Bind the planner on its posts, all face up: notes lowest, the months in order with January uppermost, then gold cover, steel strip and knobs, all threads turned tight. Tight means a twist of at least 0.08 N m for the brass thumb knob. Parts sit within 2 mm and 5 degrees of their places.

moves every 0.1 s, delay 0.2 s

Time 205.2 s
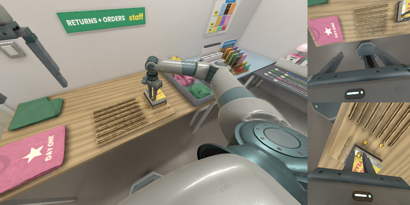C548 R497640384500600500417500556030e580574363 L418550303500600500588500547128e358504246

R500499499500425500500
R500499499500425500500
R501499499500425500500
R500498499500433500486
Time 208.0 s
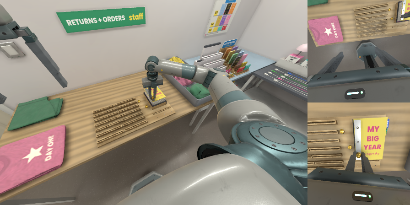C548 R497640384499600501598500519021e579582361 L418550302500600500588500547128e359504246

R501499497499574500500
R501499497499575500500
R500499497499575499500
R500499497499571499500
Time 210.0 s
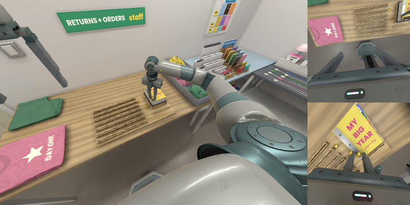C548 R497640384500600500595500469030e578584361 L418550303500600500588500547128e358504246

R500498499500425500500
R500499499500425500500e500488503
R500499499500425501500
R500499499500426501500
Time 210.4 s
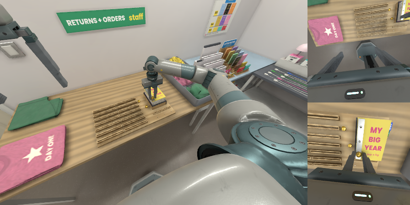C548 R497640384500600500587500549030e578581362 L418550303500600500588500547128e358504246

R501499499500426500500
R500499499500426500500
R500499499500426500500
R500499499500426500500
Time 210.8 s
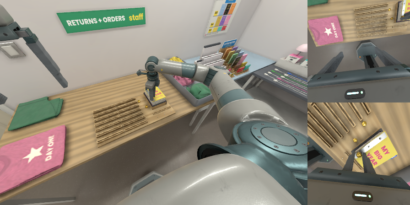C548 R497641384500600500523500597030e579578363 L418550303500600500588500547128e358504247

R500499499500426500500
R500498499500426500500
R500498499500425500500
R500499499500425500500
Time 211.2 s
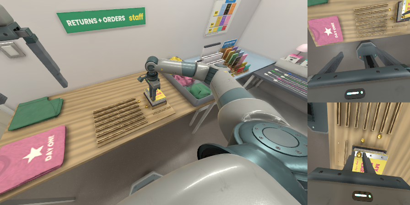C548 R497641384500600500445500583030e580576363 L418550303500600500588500547128e358504246

R500499499500425500500
R500499499500426500500
R500499499500426500500
R500499498500426500500
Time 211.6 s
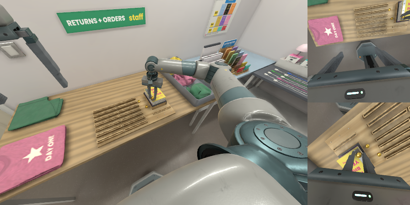C548 R497640384500600500401500515030e580574364 L418550303500600500588500547128e358504246

R500499499500426500500
R501499499500433500486
R500498499500471500500
R500498499500516500500e498498501
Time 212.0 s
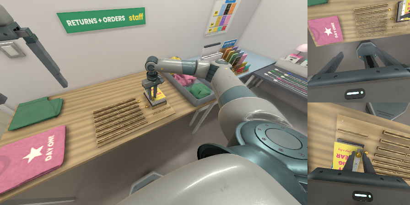C548 R497641384500600500421500438030e580572364 L418550303500600500588500547128e358504246

R500499499500552500500
R500499499500569500500
R500499499500574500495
R500499499500575500500
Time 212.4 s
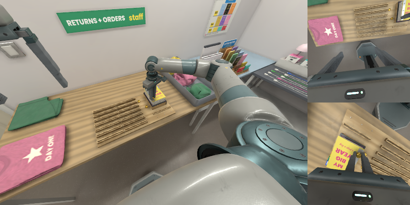C548 R497640384500600500420500440020e580572364 L418550303500600500588500547128e358504246

R500499499500575500500
R501498499500575500500
R501498499500575500500
R501498499500575499500
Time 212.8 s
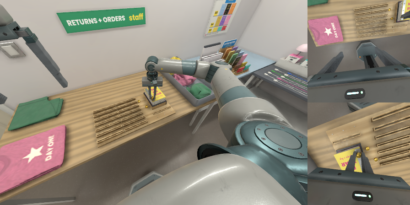C548 R497640384500600500400500508020e580573364 L418550303500600500588500547128e358504247

R501498499500575499500
R501498499500575500500
R501498498500575500500e499506499
R502498498500575500500
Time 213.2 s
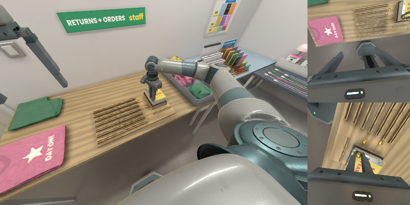C548 R497640384500600500439500579020e580576363 L418550303500600500588500547128e359504246

R502498498500575499500
R502498498500575499500
R502498498500575499500
R502498497500575500500
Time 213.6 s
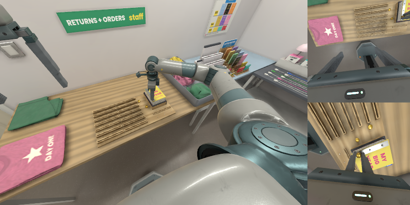C548 R497640384499600500517500599020e580578362 L418550302500600500588500547128e359504246

R501498497500575500500
R501498497499575500500
R501498497499575500500
R501498497499575500500
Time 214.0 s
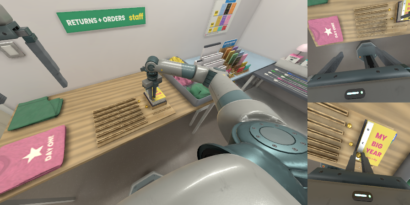C548 R497640384499600501584500554020e579581362 L418550302500600500588500547128e359504246

R501498498500575499500e495508499
R501499499500571499500
R501499499500552499494
R501499499500530500500
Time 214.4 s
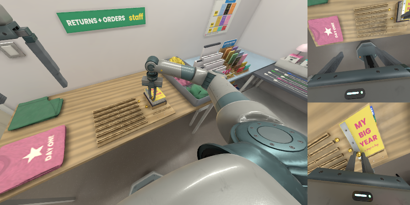C548 R497640384500600500597500475020e578584361 L418550303500600500588500547128e359504246

R501499499500512500504
R501499499500504500500
hold
hold
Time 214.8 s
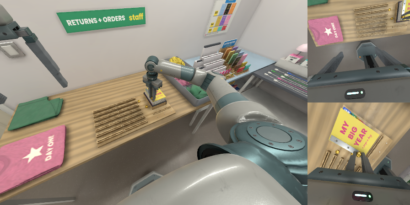C548 R497640384500600500576500435021e578586361 L418550303500600500588500547128e359504246

hold
hold
R501499498500522500500
R501499498500540500500
R501499498500540499500
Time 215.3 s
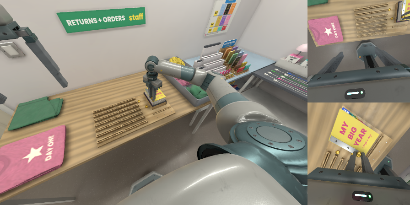C548 R497640384500600500575500434021e578586361 L418550303500600500588500547128e359504246

R501499498500525499500
R502500498500510499504
hold
hold
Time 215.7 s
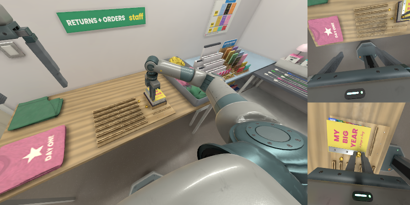C548 R497640384500600500546500411020e577587360 L418550303500600500588500547128e359504246

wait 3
R502499498499501500510
hold
hold
R500499499
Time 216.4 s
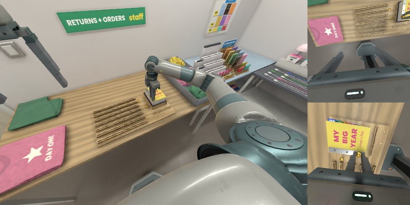C548 R497640384500600500545500411022e577587360 L418550303500600500588500547128e359504246

R499499499500489500500
R499499499501468500500
R500499499501449500500
R501499499500437500500
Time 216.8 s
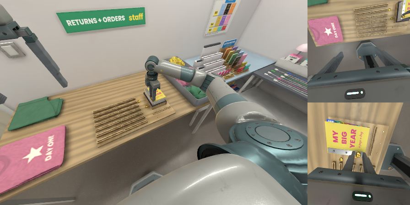C548 R497640384500600499546500411030e577587360 L418550303500600500588500547128e358504246

R500499499500433500500
R500499499500432500500
R500499499500431501500
R500499499500431501500
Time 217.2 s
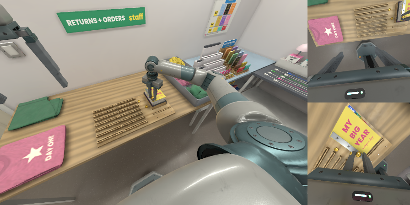C548 R497640384500600500589500454030e578585361 L418550303500600500588500547128e358504247

R500498499500431501500
R500498499500431500500
R500499499500432500500
R500499499500432500500
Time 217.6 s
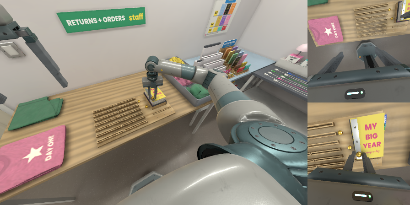C548 R497640384500600500596500528030e579582362 L418550303500600500588500547128e358504246

R500499499500432500500e500489503
R500499499500431500500
R500495499500440500500
R500487499500457501500
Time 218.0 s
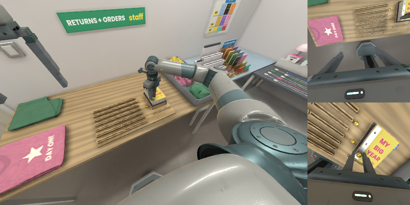C548 R497640384500600500551500586030e579579362 L418550303500600500588500547128e358504246

R497481498500470501500
R490479497500476500500
R482483495500476500504
R475490493500475500500
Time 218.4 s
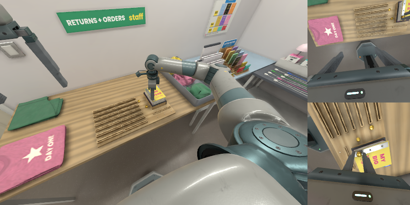C548 R497637384499600500497500600030e579576363 L418550303500600500588500547128e358504246

R473498493500474500500
R474505493500474500500
R480514495500474500500
R487523496500474500500
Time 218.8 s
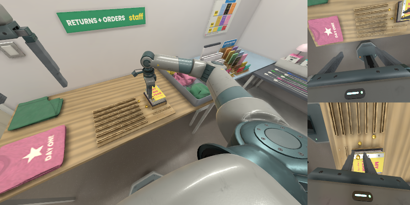C548 R490634383499600500470500595034e573574365 L418550303500600500588500547128e359504247

R494532497500474500503
R498538498500476500500
R500541499500480500500
R501543499500487501500
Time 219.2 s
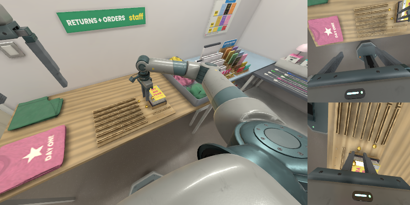C548 R485642381500600500441500580037e568578365 L418550303500600500588500547128e359504246

R501538499
R501528499
R500515500501499500500
hold
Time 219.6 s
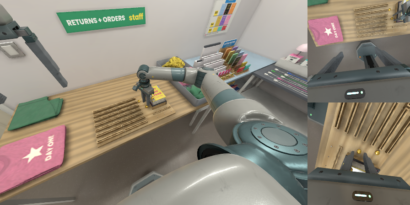C548 R485654381500600499430501571037e568582364 L418550303500600500588500547128e359504246

hold
hold
hold
hold
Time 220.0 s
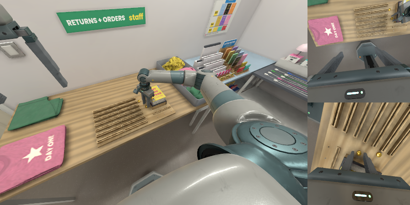C548 R485658382500600500429500570037e568584364 L418550303500600500588500547128e359504246

hold
R501499499
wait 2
R501503499
R501506499
R501511499500501500500
R500513499
R500512499
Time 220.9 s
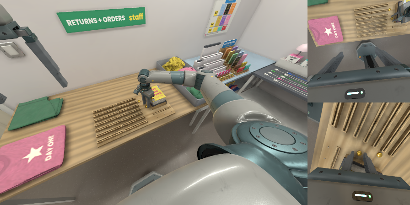C548 R485659381500600500429500570037e568585363 L418550303500600500588500547128e359504246

R500508499
hold
hold
hold
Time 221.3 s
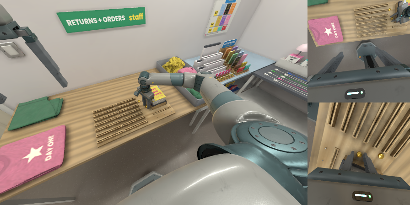C548 R485663382500600500430500571037e568587363 L418550303500600500588500547128e359504246

R500499499500500500479
hold
hold
hold
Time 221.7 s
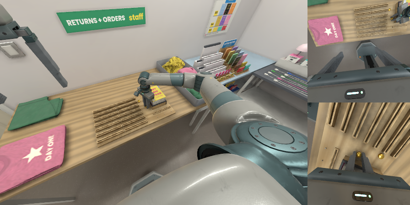C548 R485663382500600500430500571020e568587363 L418550303500600500588500547128e359504246

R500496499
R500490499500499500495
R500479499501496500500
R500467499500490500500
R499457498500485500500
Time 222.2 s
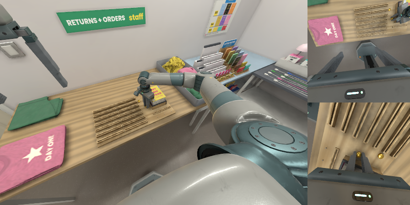C548 R485662382500600500429500571020e568586363 L418550303500600500588500547128e359504246

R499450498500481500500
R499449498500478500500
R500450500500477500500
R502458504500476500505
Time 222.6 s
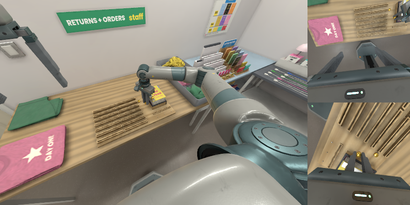C548 R485649381500600500419500558021e568581364 L418550303500600500588500547128e359504246

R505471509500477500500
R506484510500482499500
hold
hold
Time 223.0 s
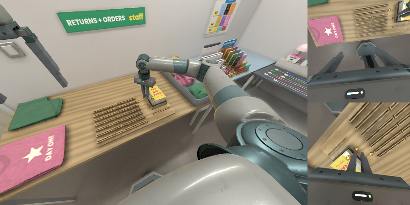C548 R485636383499600500406499535015e569573366 L418550303500600500588500547128e359504247

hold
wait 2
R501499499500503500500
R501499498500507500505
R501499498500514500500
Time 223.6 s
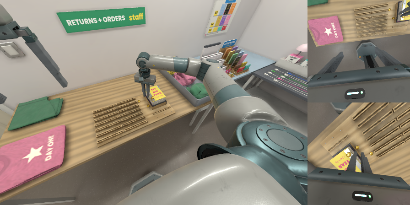C548 R486635384500600500404500530016e569572366 L418550303500600500588500547128e359504246

R501499498500519500503
R502499498500522500500
R502499497500524500504
R502499497500524500500
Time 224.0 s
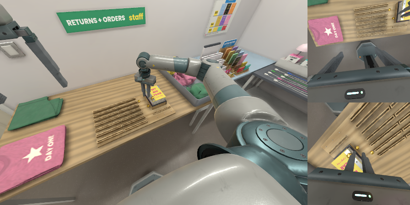C548 R486635384500600500409500541024e569572366 L418550303500600500588500547128e359504246

R502499497500524500503
R502499498501524500500
R502499498501524500503
R501499498500524500500
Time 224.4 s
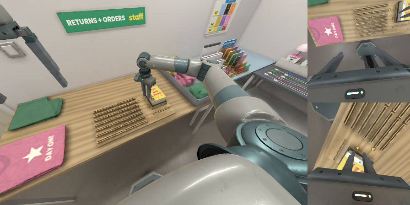C548 R487635384500600500422500563031e569573366 L418550303500600500588500547128e359504246

R501501497500523500500
R501509498500520500500
R501521498500516500500
R501538498500511500500
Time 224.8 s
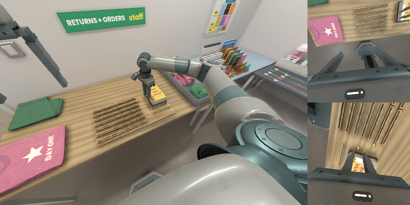C548 R487635383500600500442500581034e570574366 L418550303500600500588500547128e359504246

R501551498500506500503
R501552499
R501544499
R500528499
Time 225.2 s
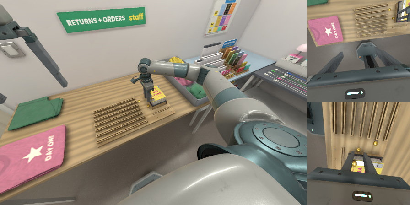C548 R487648383501600500455501589037e570581364 L418550303500600500588500547128e359504246

R500516499
hold
hold
hold
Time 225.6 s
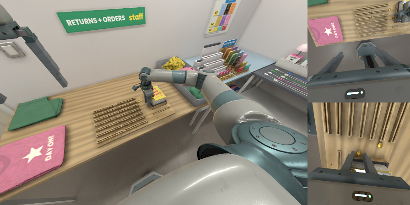C548 R487657383500600500455501589037e570585363 L418550303500600500588500547128e359504246

hold
R500502499
R500506498501499501500
R500511498
R501513498
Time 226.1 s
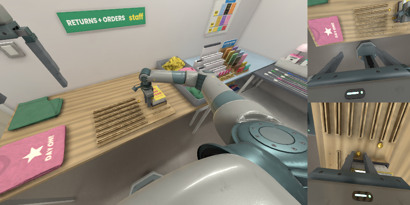C548 R487658383500600500455500589037e570585363 L418550303500600500588500547128e359504246

R501511499
R500508499
hold
R500501499
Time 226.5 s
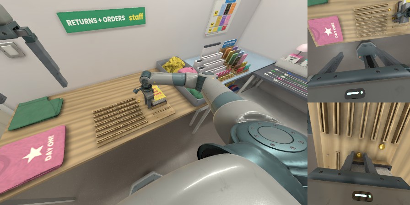C548 R488662383500600501454499589037e570587362 L418550303500600500588500547128e358504246

hold
R501499499500500500479
hold
hold
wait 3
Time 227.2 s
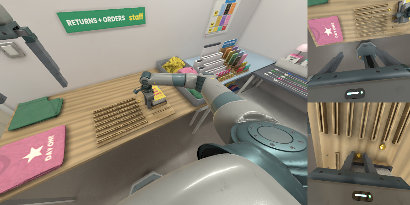C548 R488663383500600501454499589037e570587362 L418550303500600500588500547128e358504246

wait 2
R500498499500500500494
R500493499500499500500
R500485499500498500500
R499473499500493500500
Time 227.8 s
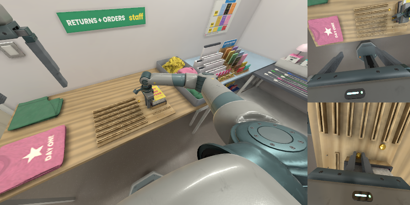C548 R488663383500600500454499589021e570587362 L418550303500600500588500547128e359504246

R499461499500488500500
R499453498500483500500
R499449498500479500500
R499450498500477499500
